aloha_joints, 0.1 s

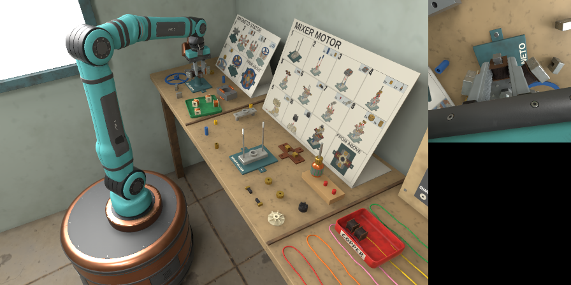R joints -57 -1 107 0 73 -60, 379 482 97, 0 0 -100, -90 -44 0, 25. Camera 545 -952 802, -7 78 -63, 100 3 -7
[-0.989, -0.015, 1.874, -0.003, 1.280, -1.040, 0.23]

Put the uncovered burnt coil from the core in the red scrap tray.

[-0.983, -0.017, 1.879, -0.004, 1.278, -1.046, 0.00]
